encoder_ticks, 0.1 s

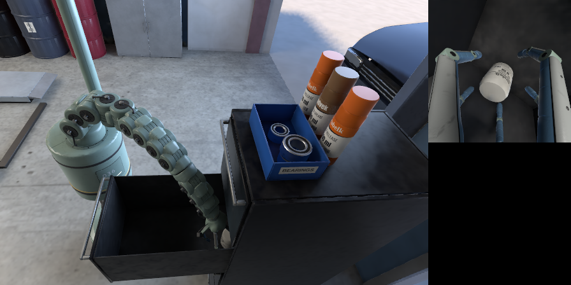R joints -29 30 12 10 16 11 -125, 684 182 72, 30 17 -94, -47 88 1, 135, tips 0 -74 191, 71 -23 191, 43 59 192, -43 59 191, -70 -23 192. Torso joints 229. Camera 860 -244 1163, -40 57 -72, 77 64 8
1713,2394,2183,2159,2231,2169,630,135,0,-74,191,71,-23,191,43,59,192,-43,59,191,-70,-23,192,229

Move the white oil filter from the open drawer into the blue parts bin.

1722,2398,2177,2161,2248,2162,619,135,0,-74,191,71,-23,191,43,59,192,-43,60,191,-70,-23,192,229
